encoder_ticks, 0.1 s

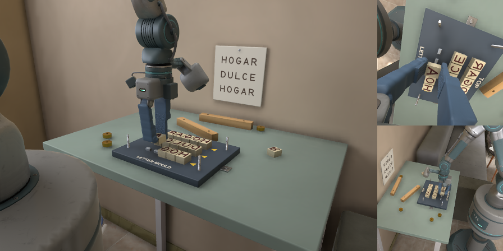R joints 48 24 130 -2 26 88, 296 -298 64, -1 0 -100, 71 -70 -1, 28. Torso joints 151. Base. Camera -348 -220 311, 92 -22 -32, -22 -97 2
2593,2316,3532,2030,2346,3053,28,151,0,0,2048

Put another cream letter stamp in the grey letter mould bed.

2584,2326,3532,2039,2330,3071,16,151,0,0,2048
